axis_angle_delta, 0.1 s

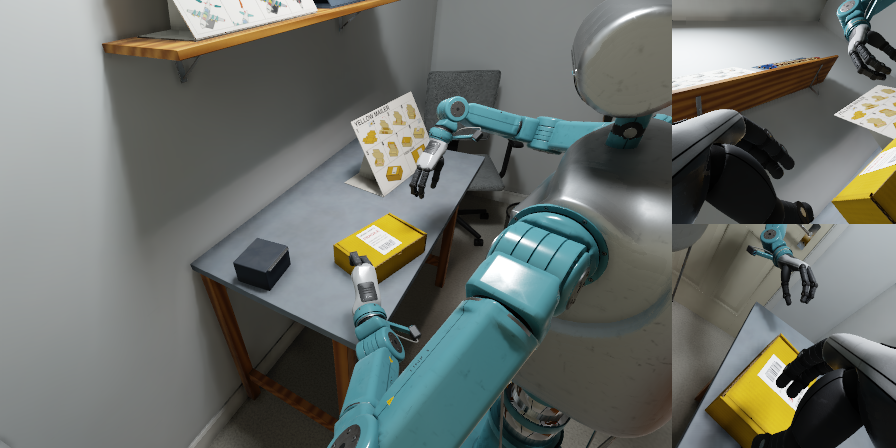R 461 -142 195, 1 0 -100, -2 100 0, 51, tips 15 14 124, 21 80 125, 4 80 125. L 402 198 140, 71 -45 -55, -46 29 -84, 38, tips 15 -21 125, 21 -73 126, 4 -74 125. Base. Camera -21 625 734, 61 -53 -60, -68 -73 -5

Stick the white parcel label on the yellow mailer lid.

right position: 0.0 0.0 0.0; rotation: -0.62 0.78 -0.09 0.2; gripper: 5.2; thumb: 0.0 0.0 0.0; index: 0.0 0.0 0.0; middle: 0.0 0.1 0.0
left position: 0.3 2.5 1.2; rotation: 0.60 0.77 -0.22 0.9; gripper: 4.7; thumb: 0.0 0.5 0.0; index: 0.0 -0.4 0.0; middle: 0.0 -0.4 0.0
base: 0.0 0.0 0.0
